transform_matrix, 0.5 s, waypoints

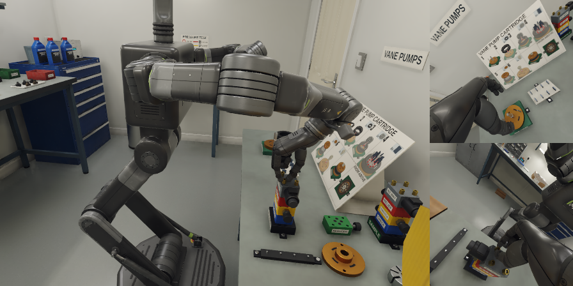R 390 -269 173, 0 0 -100, -100 -1 0, 0, tips 15 36 124, 17 57 125, 6 44 70, -10 40 62, -21 39 55. L 414 190 248, 0 0 -100, -100 2 0, 72, tips 15 -3 125, 23 -90 126, 6 -91 126, -10 -40 66, -22 -39 59. Base. Camera 245 -865 530, -7 91 -41, 99 9 4
right matrix: 0.009 -1.000 0.004 0.390 -1.000 -0.009 -0.005 -0.269 0.005 -0.004 -1.000 0.173; gripper: 0.000; thumb: 0.015 0.036 0.124; index: 0.017 0.057 0.125; middle: 0.006 0.044 0.070; ring: -0.010 0.040 0.062; little: -0.021 0.039 0.055
left matrix: -0.017 -1.000 0.005 0.414 -1.000 0.017 -0.002 0.190 0.002 -0.005 -1.000 0.248; gripper: 0.072; thumb: 0.015 -0.003 0.125; index: 0.023 -0.090 0.126; middle: 0.006 -0.091 0.126; ring: -0.010 -0.040 0.066; little: -0.022 -0.039 0.059
base: 0.000 0.000 0.000

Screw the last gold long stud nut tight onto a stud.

right matrix: -0.927 -0.374 0.003 0.390 -0.374 0.927 -0.008 -0.272 0.001 -0.008 -1.000 0.172; thumb: 0.017 0.045 0.120; index: 0.018 0.047 0.121; middle: 0.007 0.044 0.065; ring: -0.010 0.041 0.057; little: -0.021 0.040 0.052
left matrix: -0.017 -1.000 0.004 0.414 -1.000 0.017 -0.001 0.190 0.001 -0.004 -1.000 0.247; gripper: 0.073; thumb: 0.015 -0.002 0.125; index: 0.023 -0.091 0.126; little: -0.021 -0.039 0.059
